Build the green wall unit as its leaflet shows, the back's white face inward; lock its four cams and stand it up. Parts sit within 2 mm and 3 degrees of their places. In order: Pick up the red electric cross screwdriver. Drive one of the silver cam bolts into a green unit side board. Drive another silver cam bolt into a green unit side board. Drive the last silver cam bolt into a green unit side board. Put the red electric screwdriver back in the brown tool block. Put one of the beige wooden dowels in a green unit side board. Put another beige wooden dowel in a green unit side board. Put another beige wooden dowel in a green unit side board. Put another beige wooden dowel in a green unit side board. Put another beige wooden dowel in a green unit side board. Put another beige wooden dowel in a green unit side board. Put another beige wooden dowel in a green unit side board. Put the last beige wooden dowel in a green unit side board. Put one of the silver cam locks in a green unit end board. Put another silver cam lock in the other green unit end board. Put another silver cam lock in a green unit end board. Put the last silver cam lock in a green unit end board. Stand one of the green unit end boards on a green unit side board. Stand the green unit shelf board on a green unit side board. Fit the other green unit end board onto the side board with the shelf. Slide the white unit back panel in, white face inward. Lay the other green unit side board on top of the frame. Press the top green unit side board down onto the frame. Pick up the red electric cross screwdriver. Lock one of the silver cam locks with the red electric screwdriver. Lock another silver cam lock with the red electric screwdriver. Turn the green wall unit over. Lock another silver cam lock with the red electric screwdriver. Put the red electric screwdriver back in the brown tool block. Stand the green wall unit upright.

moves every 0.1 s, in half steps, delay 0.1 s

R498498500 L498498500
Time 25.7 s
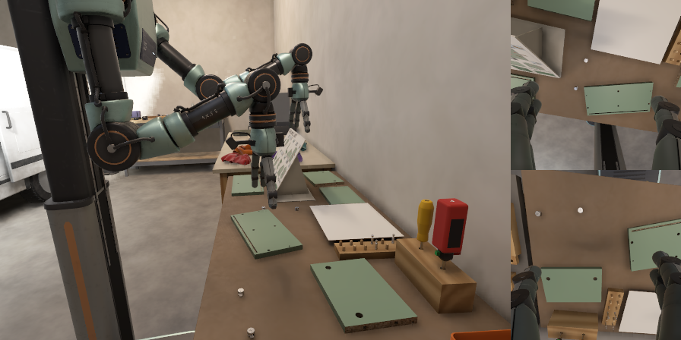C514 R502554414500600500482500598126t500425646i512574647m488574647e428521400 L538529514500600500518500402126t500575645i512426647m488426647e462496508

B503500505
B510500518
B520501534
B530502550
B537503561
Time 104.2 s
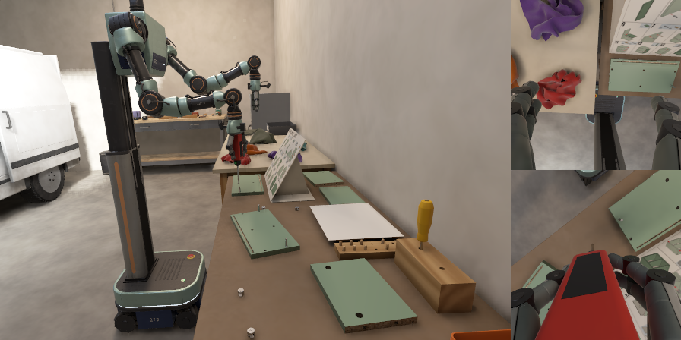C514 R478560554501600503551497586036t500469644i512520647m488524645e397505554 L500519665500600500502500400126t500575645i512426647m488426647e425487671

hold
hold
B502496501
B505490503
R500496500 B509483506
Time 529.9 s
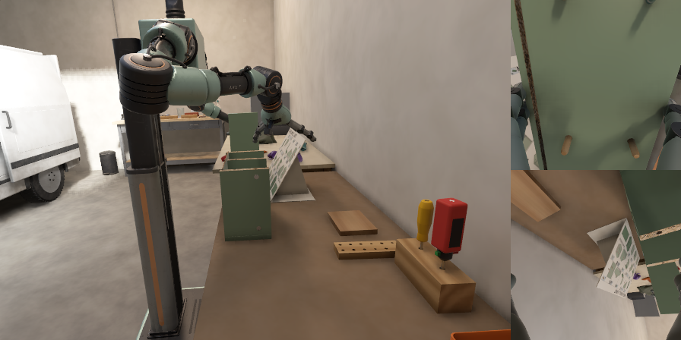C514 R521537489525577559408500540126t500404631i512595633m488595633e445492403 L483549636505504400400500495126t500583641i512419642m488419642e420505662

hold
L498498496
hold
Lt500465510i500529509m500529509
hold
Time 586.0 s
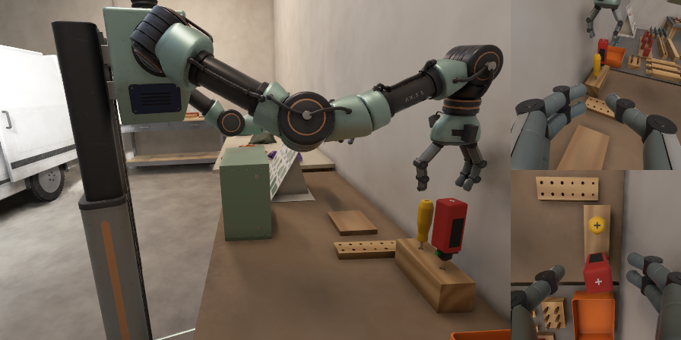C514 R596549398499600510600500506073t500454646i512545647m488545646e520513390 L570538490531538413406500466022t500520646i512481647m488482646e474525524

R497500483
R497498495496500499500
hold
hold
hold
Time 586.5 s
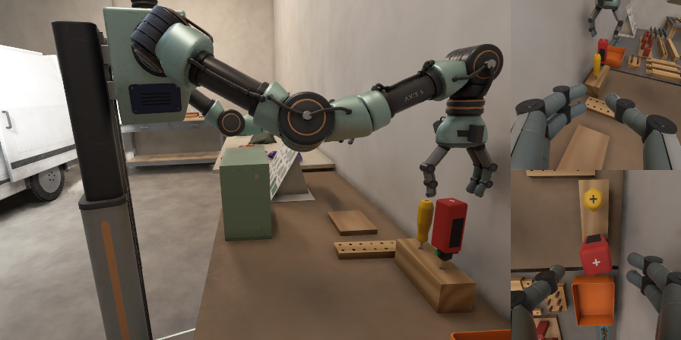C514 R597550393500600500600500504073t500454646i512545647m488545646e520513390 L570538490531538413406500466022t500520646i512481647m488482646e474525524

hold
R497496504
hold
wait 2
R496520501
R496544499
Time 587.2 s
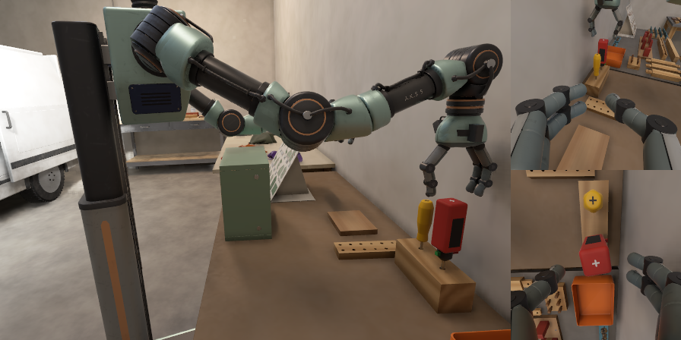C514 R597550394500600500600500504073t500454646i512545647m488545646e520513390 L570538490531538413406500466022t500520646i512481647m488482646e474525524

R496560499
R498564500
R496568501
R496566501
R498556502
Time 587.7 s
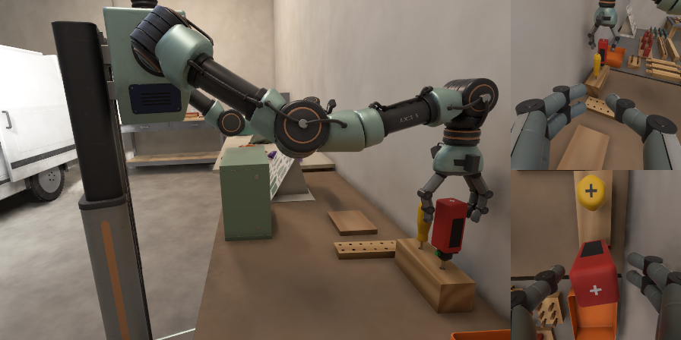C514 R597566393500600500600500504073t500454646i512545647m488545646e518517391 L570538490531538413406500466022t500520646i512481647m488482646e474525524

R496550501
R496534501
R496520499
R498508502
hold
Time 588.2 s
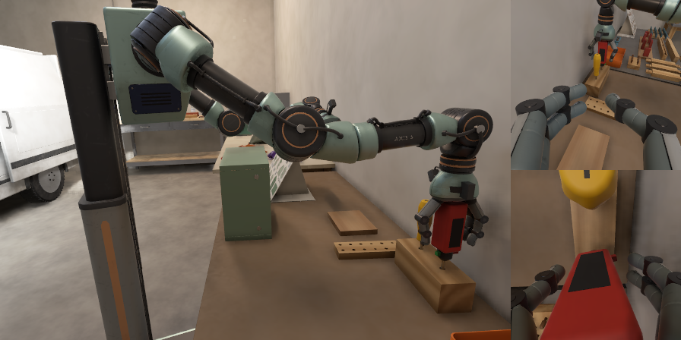C514 R597577393500600500600500504073t500454646i512545647m488545646e517519393 L570538490531538413406500466022t500520646i512481647m488482646e474525524

hold
Rt500504500i500496500m500496500
R496496499t500505500m500495500
Ri500495500m500495500
Rt500505500i500495500m500495500
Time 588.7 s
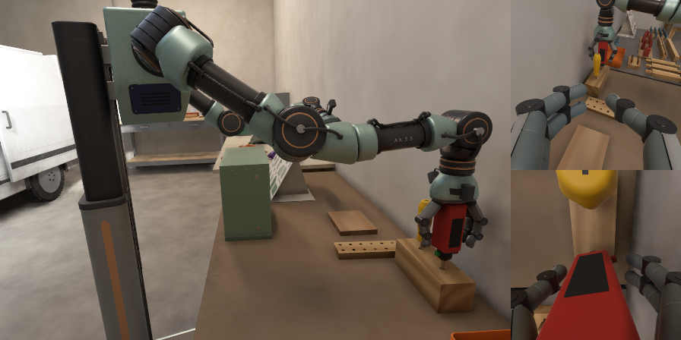C514 R597578393500600500600500504067t500458646i512542647m488541646e517519393 L570538490531538413406500466022t500520646i512481647m488482646e474525524

Rt500505500i500495500m500495500
Rt500505500i500495500m500495500
Rt500505500i500495500m500495500
Rt500505500i500495500m500495500
Rt500505500i500495500m500495500
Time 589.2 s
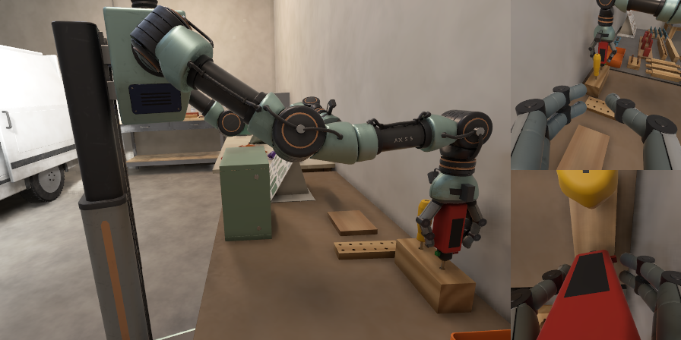C514 R597578393500600500600500504054t500464646i512535647m488535647e517519393 L570538490531538413406500466022t500520646i512481647m488482646e474525524

Rt500505500i500495500m500495500
Rt500505500i500494500m500495500
Rt500501500i500494500m500495500
Rt500499500i500494500m500501500
Ri500494500
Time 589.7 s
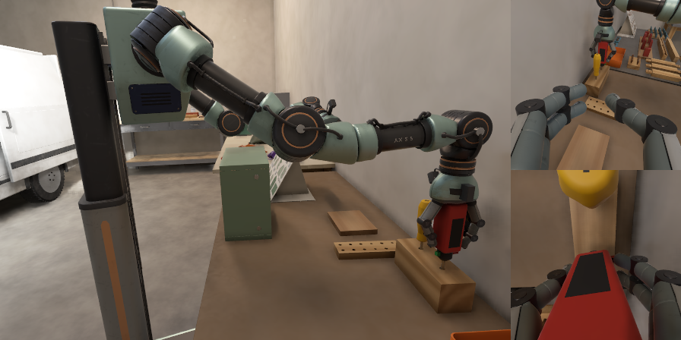C514 R597578393500600500600500504042t500469646i512528647m488529647e517519393 L570538490531538413406500466022t500520646i512481647m488482646e474525524

Ri500494500
Ri500494500
Rt500507498i500495498m500495499
Rt500520494i500486495m500485496
Rt500531488i500477491m500476493
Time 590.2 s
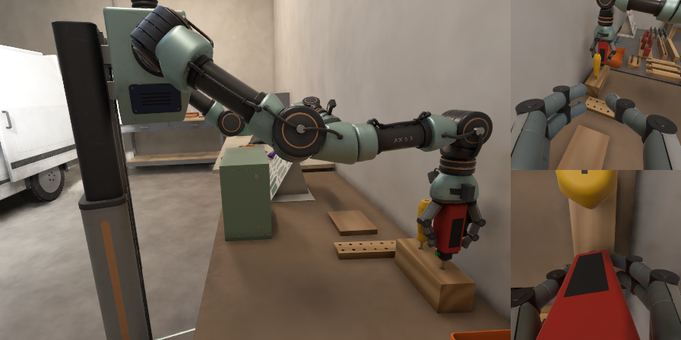C514 R597578393500600500600500504040t500469645i512524647m488529646e517519393 L570538490531538413406500466022t500520646i512481647m488482646e474525524

Rt500533487i500474490m500477493
Rt500533486i500473489m500477493
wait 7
R496494501
hold
hold
R498482502 L476492522498506502500
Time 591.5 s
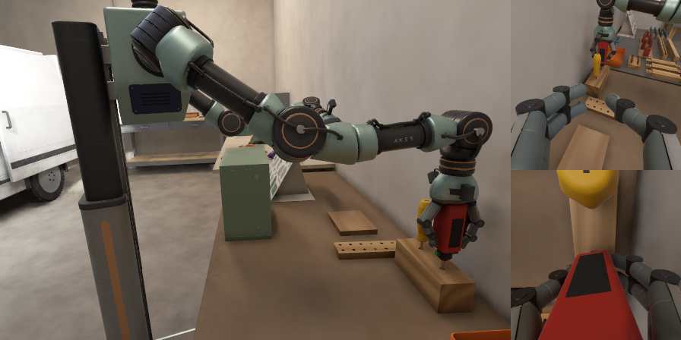C514 R597578393500600500600500504036t500472645i512523647m488526646e517519393 L570538490531538413406500466022t500520646i512481647m488482646e474525524

R496468501 L453488546496512501500
R496452501 L435484565493516503500
R496444501498502500500 L423482573493520503500
R498436502 L417482576493520503500
R496436501500500500500 L414484571491518502500
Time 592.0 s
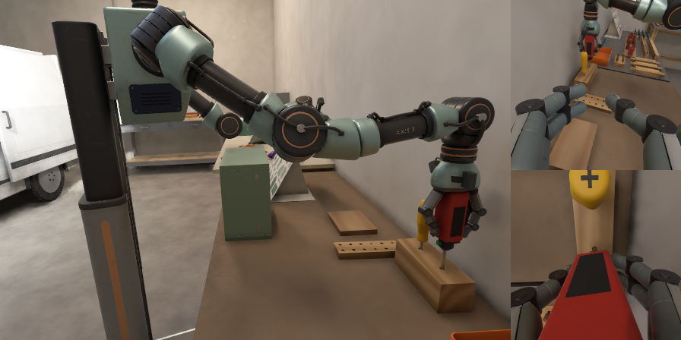C514 R597570393500600500600500503036t500472645i512523647m488526646e517518391 L559535502521535409403497476022t500520646i512481647m488481646e470528533

R492438501502498500500 L407486562492516501500
R487444502506498501500 L402488555494512499500
R475462505516498503500 L397492540496508497500
R457478510524498504500 L391496527496504497500
R445490512530496505500 L386500512498502498500
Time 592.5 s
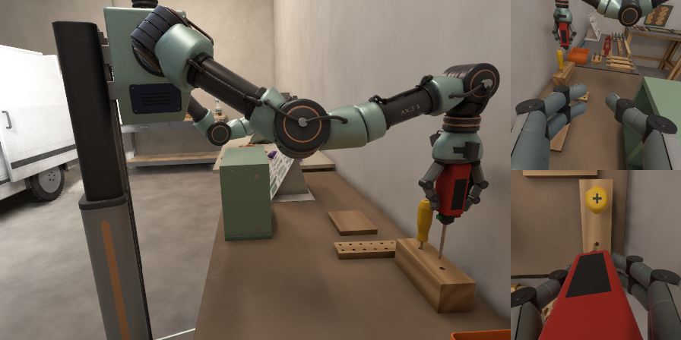C514 R595557394499600505600500505036t500472645i512523647m488526646e517516387 L535532518511531405401496488022t500520646i512481647m488481646e456536545

R437494513533496506500 L386500499501502496500
R434498514535496507500 L390502492503504496500
R432502516537494507500 L388504488504504499500
R430504518539494507500 L389504484506504499500
R426504517539494507500 L389504482506502499500
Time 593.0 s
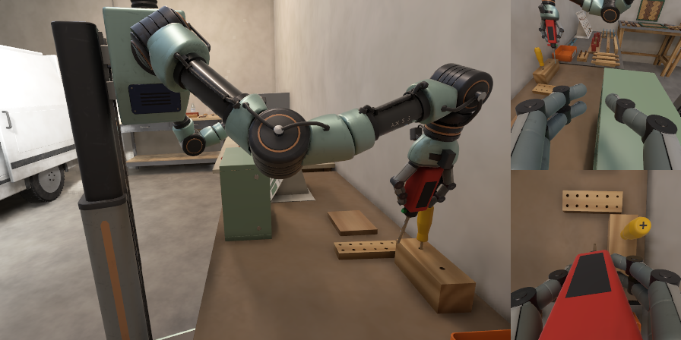C514 R579556399494594534600503509036t500472645i512523647m488526646e505520371 L505533518510533406401499489022t500520646i512481647m488481646e429545552

R426504517537496507500 L402508482506504499500
R425506519537496507500 L419514485
R425508519539496507500 L451524491502502500500
R425508519539498507500 L480532496
R423508518537500507500 L496524499500502500500
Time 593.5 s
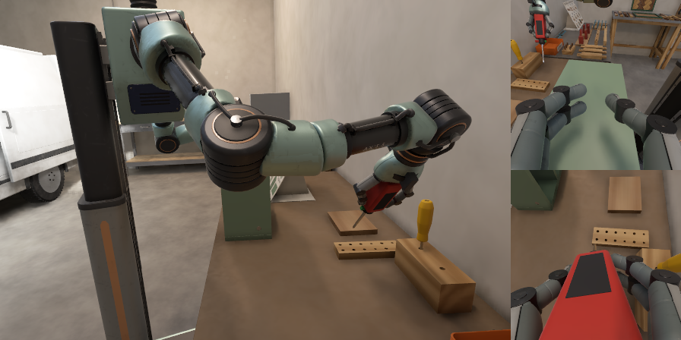C514 R560558404487577563599504515036t500472645i512523647m488526646e490516353 L483537514509538408400500491022t500520646i512481647m488481646e404542560

R423508518537500507500
R419508520537500507500
R419506522538500505500
R415506521538502505500
R413506521536504505500
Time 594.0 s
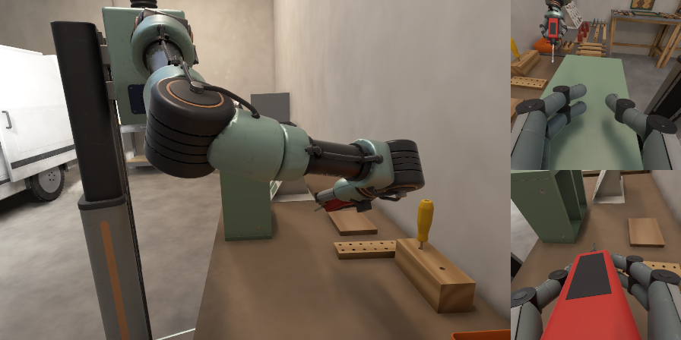C514 R540560411483550585598504517036t500472645i512523647m488526646e476507341 L483540514508538408400500492022t500520646i512481647m488481646e403543558

R411506520536506505500
R411502520534506502500
R411500520532508502500
R409498520530510502500
R411496518528512501500t500531487i500472488
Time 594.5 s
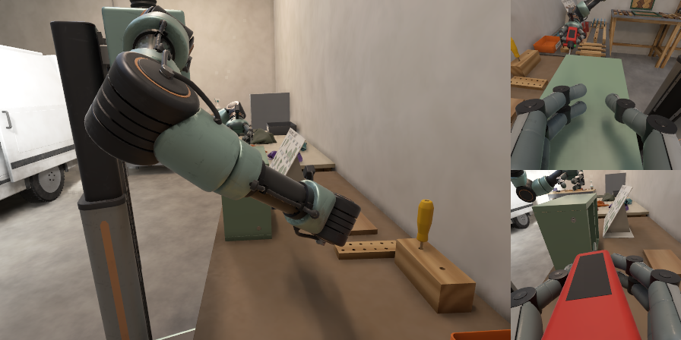C514 R517561417488520597599501512036t500472645i512523647m488526646e465502336 L483540514508538408400500492022t500520646i512481647m488481646e403543558

R417494517524512500500
R435494523516510499500
R456494530510506500500
R478496532
R493498529502500500500
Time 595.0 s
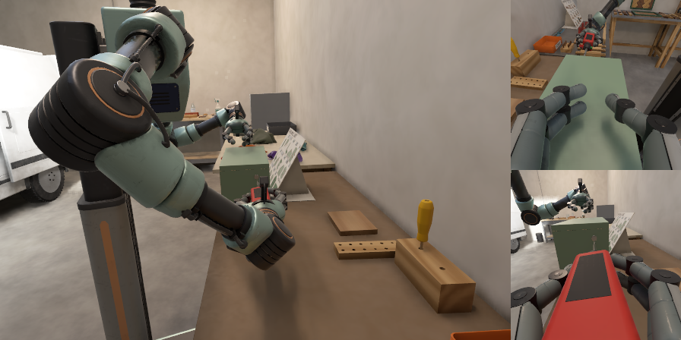C514 R499560423498501600600500502036t500472645i512523646m488526646e452504336 L483540514508538408400500492022t500520646i512481647m488481646e403543558

R499498518
hold
hold
hold
hold
hold
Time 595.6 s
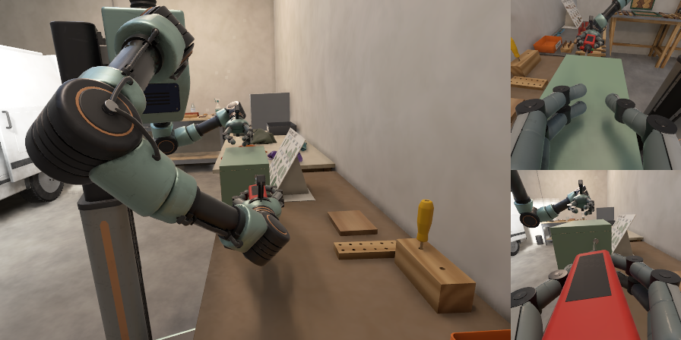C514 R498560427498500600600500502036t500472645i512523646m488526646e449508338 L483540514508538408400500492022t500520646i512481647m488481646e403543558

R498500500 L500498502
hold
hold
hold
R499498508498500500500 L498514502
R499498516496502499500 L497530504
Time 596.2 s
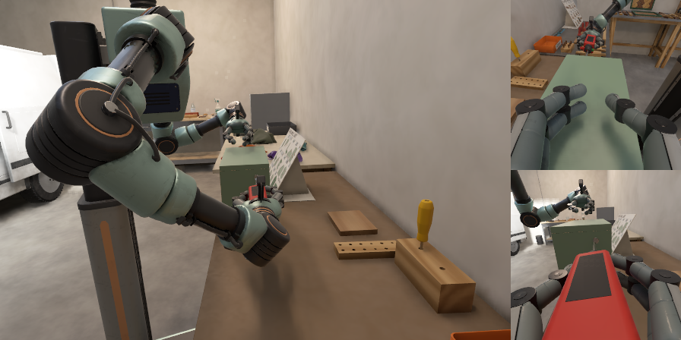C514 R498560427498500600600500502036t500472645i512523646m488526646e448508338 L483540514508538408400500492022t500520646i512481647m488481646e404543558

R498496520496502499500 L497534504
R498494520496502499500 L498528502
R498496520 L498524502
R499496518496500499500 L496526501m500499501
L495526503
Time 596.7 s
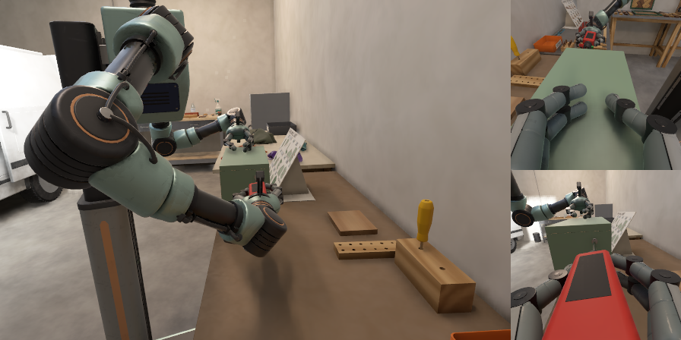C514 R498560432499502600600500501036t500472645i512523646m488526646e447510339 L483545514508536407400502492021t500520646i512481647m488482645e403544555

hold
Lm500499503
hold
R501498504 Lm500498504
hold
hold
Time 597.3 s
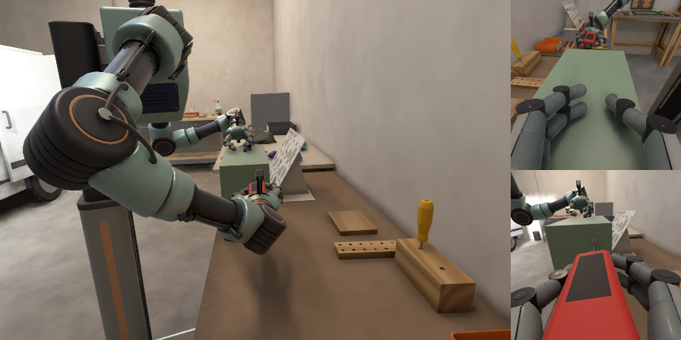C514 R498560433499503600600500501036t500472645i512523646m488526646e447510339 L483545514509536407400504492021t500520646i512481647m488482645e402544555

R503498507 Lm500497503
R504498511
R504496513 Lm500496503
R502496513
hold
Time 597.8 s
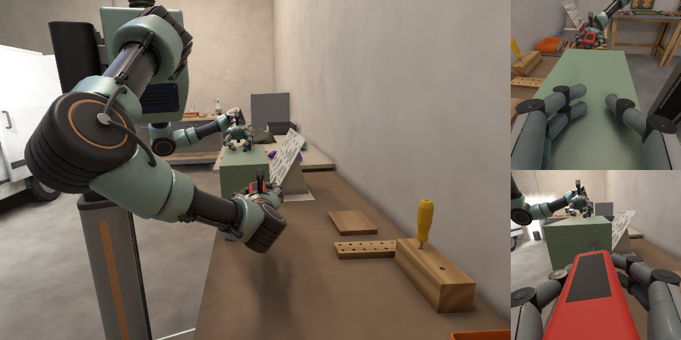C514 R499560434499503600600499501036t500472645i512523646m488526646e446511340 L483545514509536407400504492021t500520646i512481647m488482646e402544556

hold
Lm500495504
hold
hold
Lm500494504
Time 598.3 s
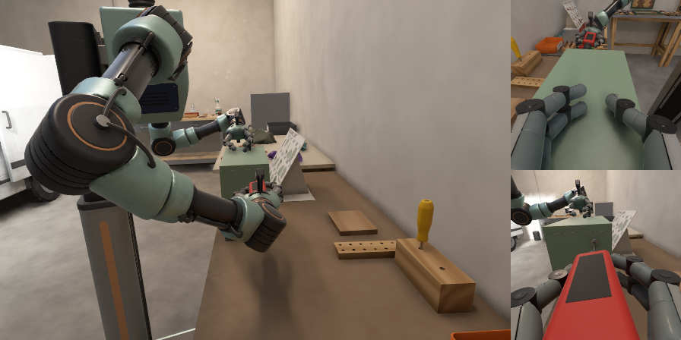C514 R499560434499504600600499501036t500472645i512523646m488526646e446512340 L483545514509536407400504492021t500520646i512481647m488482646e402544556

hold
hold
R502498509
R502498513 Lm500493503
R501496514
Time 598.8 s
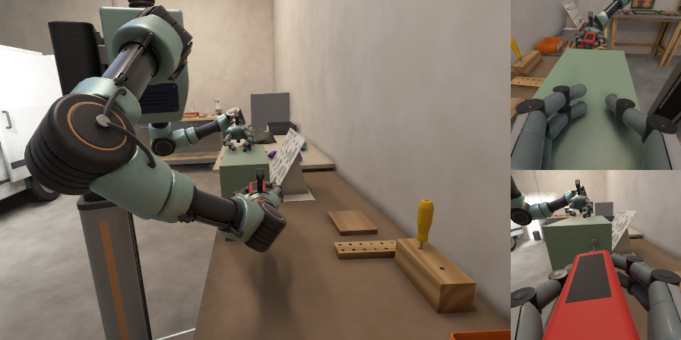C514 R499560434499504600600499501036t500472645i512523646m488526646e446512340 L483545514509536407400504492021t500520646i512481647m488482646e402544556

R501496516
hold
R501496516 Lm500493504
R501496518
Rt500532486i500474490m500476492 Lm500492504
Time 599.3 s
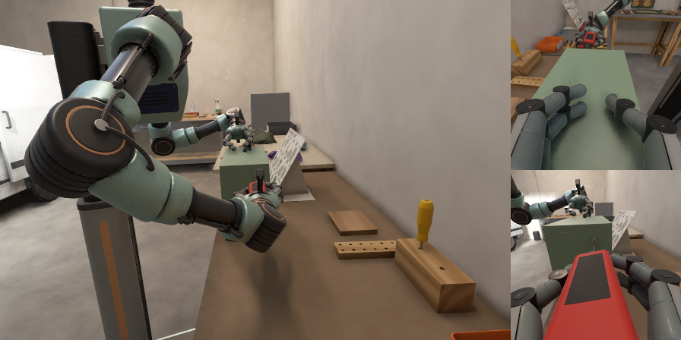C514 R499560435499503600600499501036t500472645i512523646m488526646e446513341 L483545514509536407400504492021t500520646i512481647m488482646e402543556

hold
R501494518 L498526502
hold
Lm500492505
R501496518
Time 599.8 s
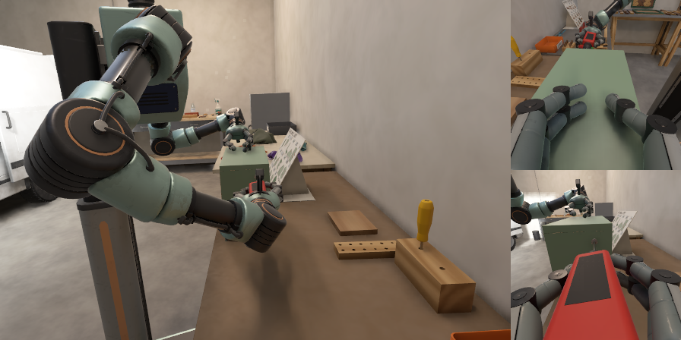C514 R498560435499503600600498501036t500472644i512523646m488526646e446513341 L483545514509536407400504491022t500520646i512481647m488482646e402543556

hold
hold
Lm500491504
hold
R501494518499500504500
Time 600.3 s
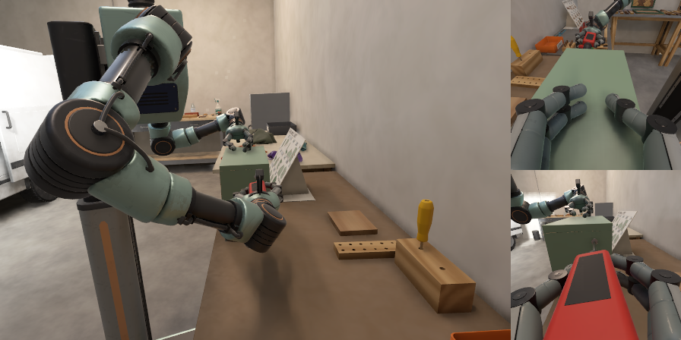C514 R498560435499503600600498501036t500472644i512523646m488526646e445513341 L483545514509536407400504491022t500520646i512481647m488482646e402543557

R501494514
R503494507
R503496496
R503496484 Lm500491504
R503506474
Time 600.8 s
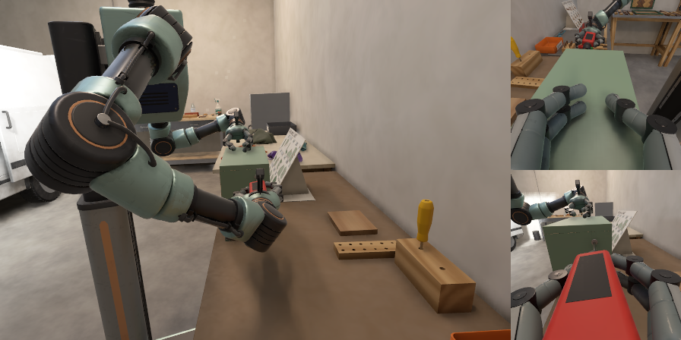C514 R499560434499504600600499501036t500472644i512523646m488526646e447511340 L483545514509536407400504492022t500520646i512481647m488481647e402544556

R502522470
R502544476498502502500
R504564491494500501500
R504576499494500501500
R504580503494500499500
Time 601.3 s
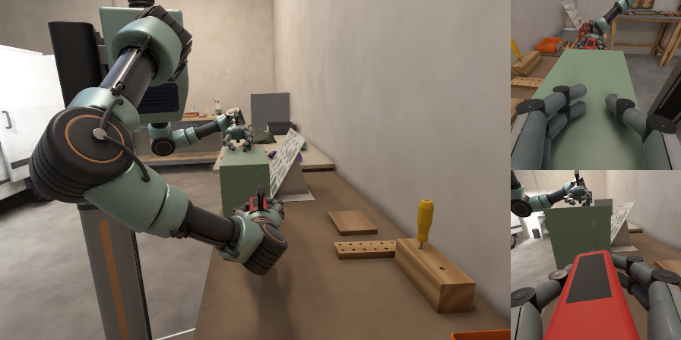C514 R499571428499506600600500501036t500472644i512523646m488526646e444515343 L483545514509536407400504492022t500520646i512481647m488481647e402544556

R502582502494500499500
R502582502492500501500
R502576502
R502566502494500501500
R504552503494500501500
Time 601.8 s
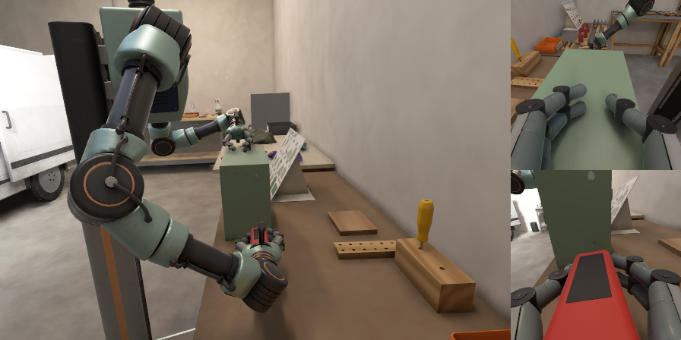C514 R498592428500509600600500500036t500472644i512523646m488526646e441532358 L483545514509536407400504492022t500520646i512481647m488481647e402544556

R504538501
R502522500
Lm500492503
R502500502498500500500
hold
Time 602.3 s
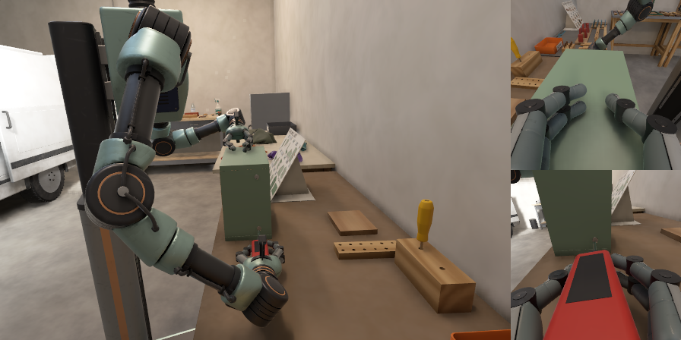C514 R498599428499511599600500501036t500472644i512523646m488526646e443537364 L483545514509536407400504492022t500520646i512481647m488481647e402544556

hold
R504500501
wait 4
R506500503
hold
hold
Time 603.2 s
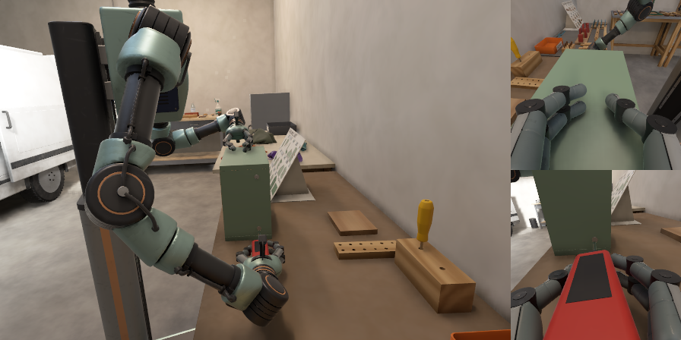C514 R499599428499512599600500501036t500472644i512523646m488526646e443537364 L483545514509536407400504492022t500520646i512481647m488481647e402544556

hold
R502500511 Lm500492503
R502502521
R502502525
R500502522
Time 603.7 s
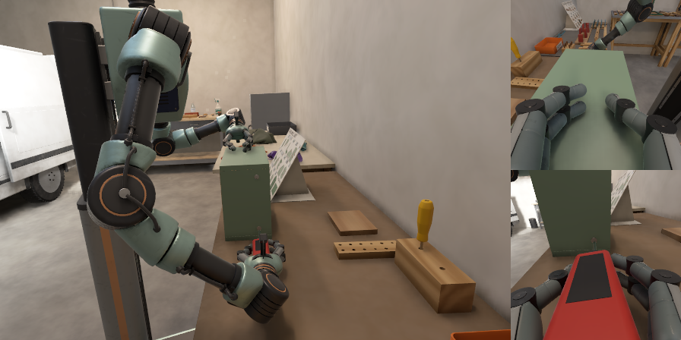C514 R499600431499512599600500501036t500472644i512523646m488526646e443538365 L483545514509536407400504492022t500520646i512481647m488481647e402544556

R501500514
hold
Lm500493502
hold
hold
R501500504 Lm500493503
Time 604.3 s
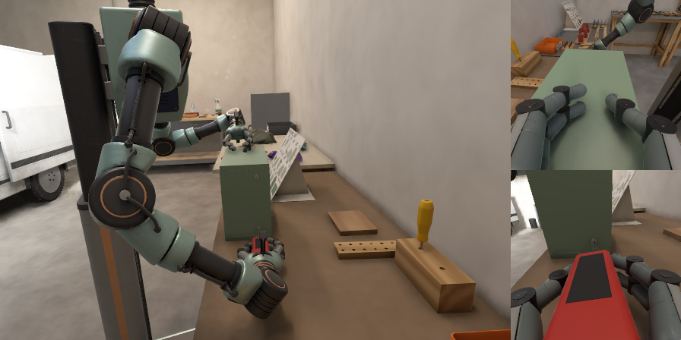C514 R499600433499512599600500501036t500472644i512523646m488526646e442539367 L483545514509536407400504492022t500520646i512481647m488481646e402544556

R501500508
R500500512
R502500513
R502500511 Lm500493504
hold
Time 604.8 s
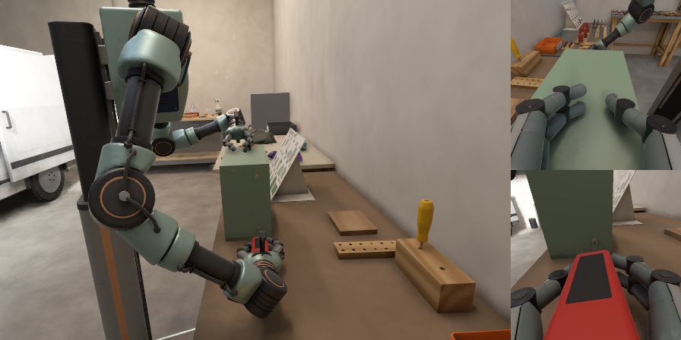C514 R498600434499512599600500501036t500472644i512523646m488526646e442539367 L483545514509536407400504492022t500520646i512481647m488481646e402544556

hold
Lm500493504
hold
hold
hold
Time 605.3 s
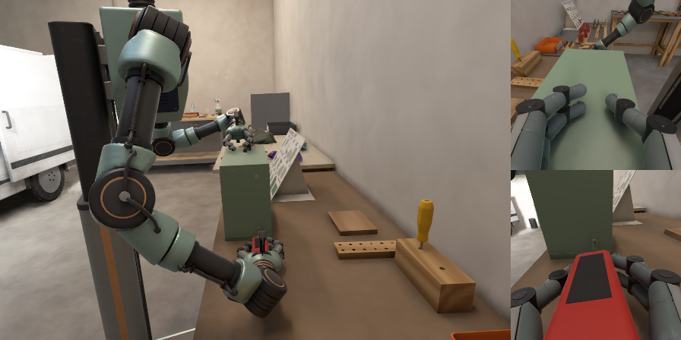C514 R499600435499512599600500501036t500472644i512523646m488526646e442539368 L483545514509536407400504492022t500520646i512481647m488481646e402544556

R502500511
R501500514
R501500516
hold
R503500519
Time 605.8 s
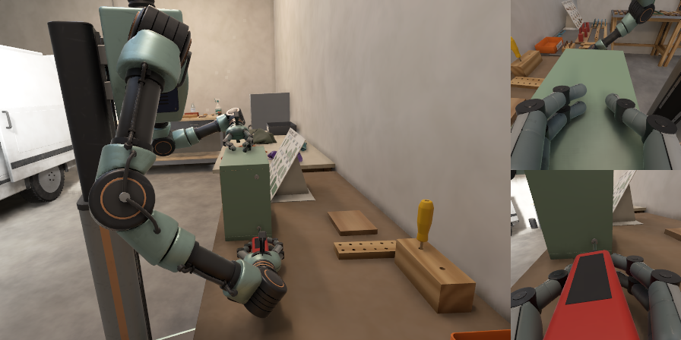C514 R498600435499512599600500501036t500472644i512523646m488526646e441540368 L483545514509536407400504492022t500520646i512481647m488481646e402544556

hold
hold
R502498521
hold
hold
